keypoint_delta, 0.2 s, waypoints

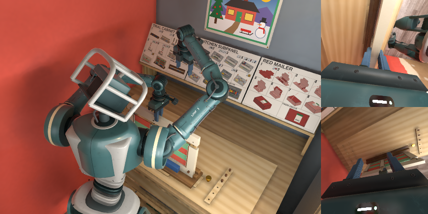R 134 631 1144, 7 97 22, 66 12 -74, 69. L 12 850 1024, 0 100 0, -63 0 -78, 20. Base. Camera 1154, 2 61 80, 100 -3 0

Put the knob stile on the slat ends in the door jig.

R500500500500500500500500500 L500506500512499516488499485 B500500500
